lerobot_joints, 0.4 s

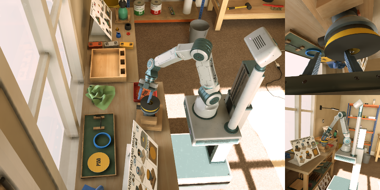R joints -16 14 -43 129 61 58 51, 461 -18 178, 30 54 -79, -88 48 0, 54. Torso joints 480. Base. Camera 578 1077 1530, -6 -64 -77, -100 7 2
{"j1.pos": -16.2, "j2.pos": 14.1, "j3.pos": -42.9, "j4.pos": 129.0, "j5.pos": 60.7, "j6.pos": 57.9, "j7.pos": 50.7, "grip.pos": 49, "t1.pos": 479.9, "forward.pos": 0.0, "left.pos": 0.0, "turn_left.pos": 0.0}

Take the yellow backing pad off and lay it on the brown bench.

{"j1.pos": -16.1, "j2.pos": 14.4, "j3.pos": -42.7, "j4.pos": 129.4, "j5.pos": 61.2, "j6.pos": 57.8, "j7.pos": 50.1, "grip.pos": 49, "t1.pos": 479.7, "forward.pos": 0.0, "left.pos": 0.0, "turn_left.pos": 0.0}
